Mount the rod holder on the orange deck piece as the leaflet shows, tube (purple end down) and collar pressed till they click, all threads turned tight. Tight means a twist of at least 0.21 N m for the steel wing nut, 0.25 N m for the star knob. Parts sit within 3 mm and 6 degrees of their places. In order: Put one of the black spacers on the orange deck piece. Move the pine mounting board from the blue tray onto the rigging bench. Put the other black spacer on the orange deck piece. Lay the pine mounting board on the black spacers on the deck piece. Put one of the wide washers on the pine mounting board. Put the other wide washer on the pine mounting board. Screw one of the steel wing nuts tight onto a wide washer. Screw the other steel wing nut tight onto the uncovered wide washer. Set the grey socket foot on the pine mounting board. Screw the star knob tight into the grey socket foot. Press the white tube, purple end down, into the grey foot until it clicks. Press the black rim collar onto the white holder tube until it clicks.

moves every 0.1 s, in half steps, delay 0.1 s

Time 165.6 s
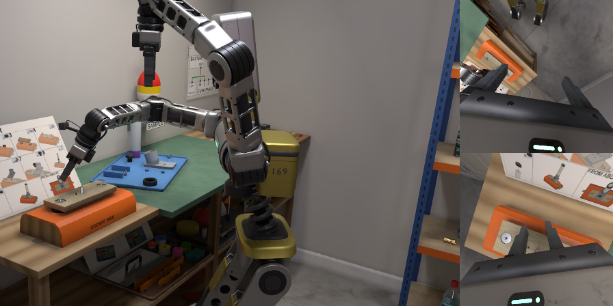C516 R376644633451587499497499600035e440597698 L453554568500600500511500401110e504534531

R496516602501522504500e530502559
R498520600501520504500
R499520599501520504500
R505524600501518504500
R506524598501514504500
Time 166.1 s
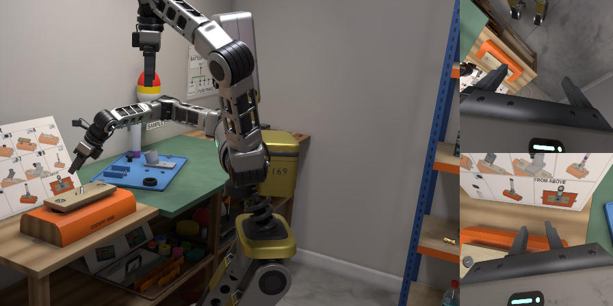C516 R376648658448585509516499599035e447599711 L453554568500600500511500401110e504534531

R506524598501514504500
R509524598501514502500
R511524597501512502500
R511524597500510503500e550502542
R511526597500508503500
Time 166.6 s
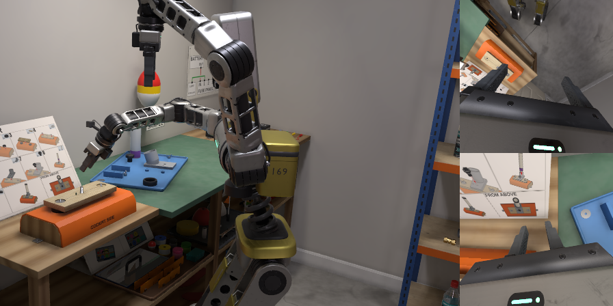C516 R378655686447583517528499596035e460603725 L453554568500600500511500401110e504534531

R512524596500508503500
R514524594500508503500
R513520587500508503500
R511516573501508502500
R508514554501506502500
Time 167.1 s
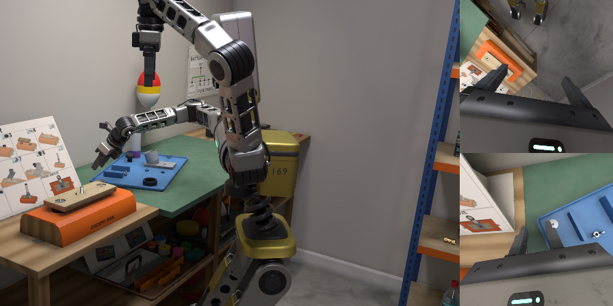C516 R382661712446582521536500593035e474604734 L453554568500600500511500401110e504534531

R505510536501506502500
R502504517
hold
hold
hold
hold
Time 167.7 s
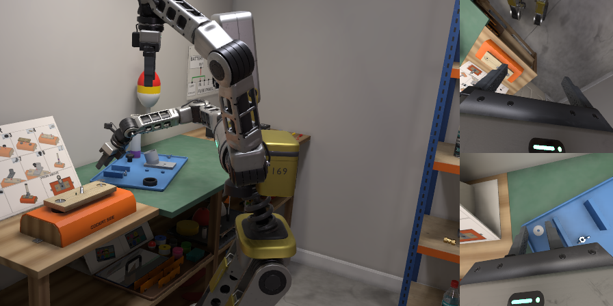C516 R383664720446581523540500592035e477605735 L453554568500600500511500401110e504534531

R499520498
R497542500
R494552502
R494548502498500501500
R494538502
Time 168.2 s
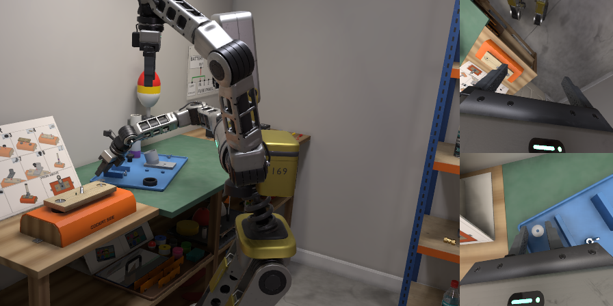C516 R382672720446581523540500592035e476606734 L453554568500600500511500401110e504534531

R496526501
R498512501
hold
hold
R500502500500500500465
hold
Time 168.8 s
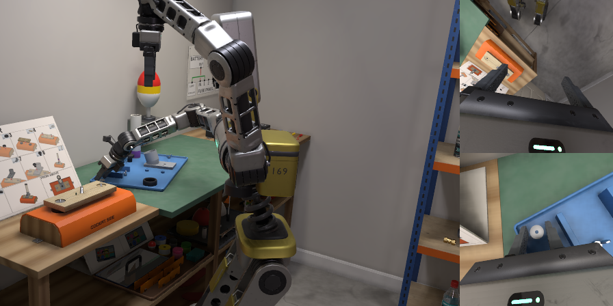C516 R381677721446581523540500592035e474608734 L453554568500600500511500401110e504534531

hold
hold
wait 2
R502484499499498498500
R502466493
R503456476500496500500e503484503
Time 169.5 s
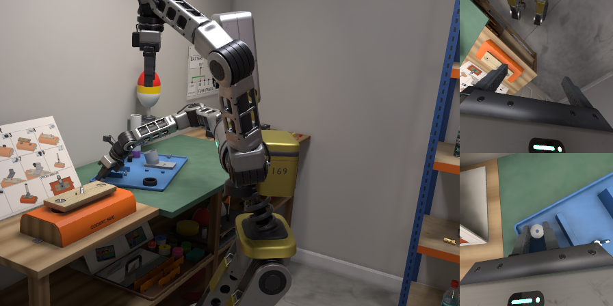C516 R382676720446581523539500592026e475608734 L453554568500600500511500401110e504534531

R507458457501494502500e501486502
R511454434501492502500e497488500
R515450417500490500500
R516448409500488500500
R517450408500488503500
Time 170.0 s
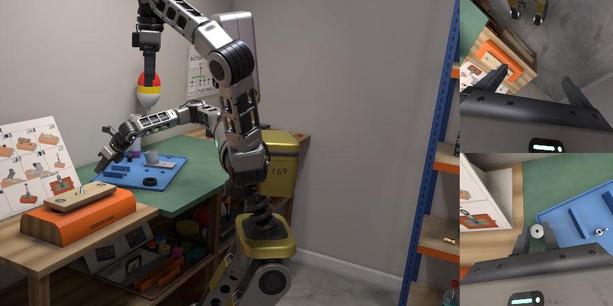C516 R384661704444580519532500595026e473604733 L453554568500600500511500401110e504534531

R519452409500486503500
R517452408500486500500
R519456406500484500500e465482478 Le500500500
R521462402500482500500
R521470399499482498500
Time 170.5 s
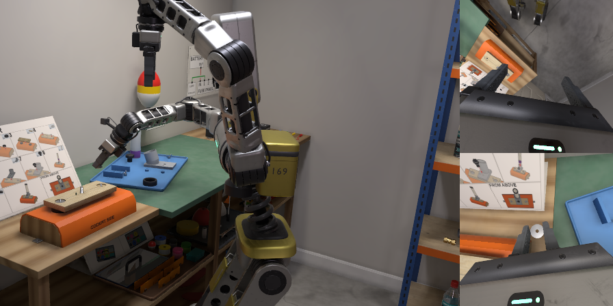C516 R389649680440579512520500598026e467601730 L453554568500600500511500401110e504534531

R521480399499480498500
R519494403502480499500
R519508412502480499500e457498460
R517516432499484498500e469496468
R516518454499488498500e483504483
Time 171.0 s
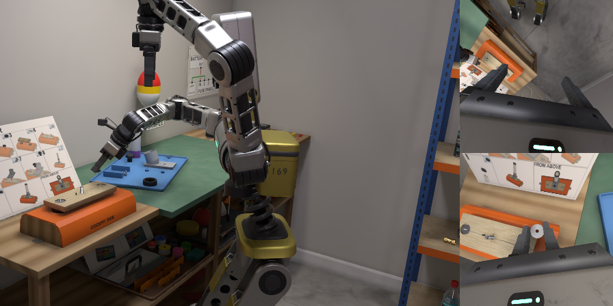C516 R395646652440580500500500600026e453599718 L453554568500600500511500401110e504534531

R510512478499492498500e493504492
Re500500500
hold
hold
R500500500
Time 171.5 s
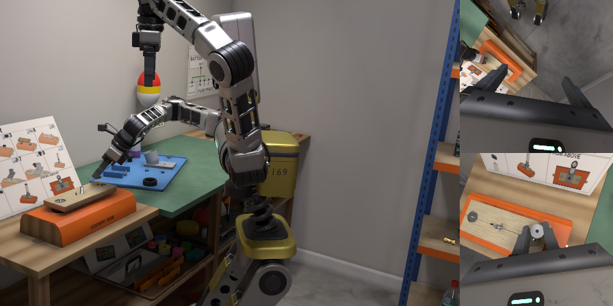C516 R397648648441581497496501600026e453600717 L453554568500600500511500401110e504534531

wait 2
R502500499
R505502496
R508502493
R509502492
R509502492501500502500
R509502492
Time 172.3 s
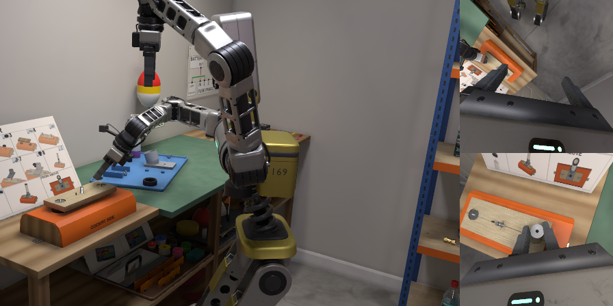C516 R399648646441580497496500600026e452600716 L453554568500600500511500401110e504534531

R508504493
R508504493
R506506495
R505508496
R503510497
